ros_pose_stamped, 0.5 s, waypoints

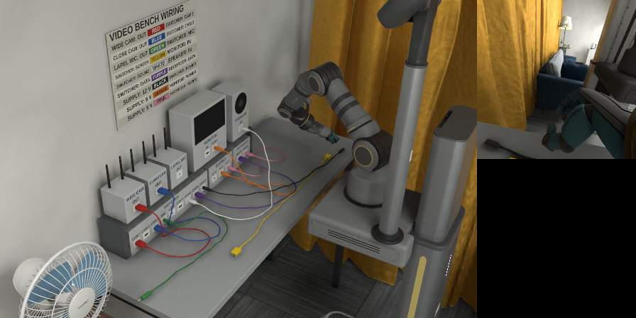R 322 -302 125, -14 -60 -79, -97 22 0, 11, tips 14 23 91, 14 56 91, 5 36 62. Base. Camera -390 1452 1174, 46 -72 -52, -84 -54 0
pose: {position: {x: 0.3221, y: -0.3019, z: 0.1246}, orientation: {x: 0.589, y: -0.739, z: 0.202, w: 0.255}}
gripper: {position: 0.0112}
thumb: {thumb_x: 0.0142, thumb_y: 0.0226, thumb_z: 0.0906}
index: {index_x: 0.0143, index_y: 0.0565, index_z: 0.0914}
middle: {middle_x: 0.0055, middle_y: 0.0363, middle_z: 0.0622}
base: {forward: 0.0000, left: 0.0000, turn_left: 0.000}

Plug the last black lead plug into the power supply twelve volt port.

pose: {position: {x: 0.3220, y: -0.3001, z: 0.1257}, orientation: {x: 0.589, y: -0.739, z: 0.203, w: 0.256}}
thumb: {thumb_x: 0.0142, thumb_y: 0.0225, thumb_z: 0.0906}
index: {index_x: 0.0137, index_y: 0.0563, index_z: 0.0913}
middle: {middle_x: 0.0047, middle_y: 0.0362, middle_z: 0.0619}
base: {forward: 0.0040, left: -0.0111, turn_left: 0.000}
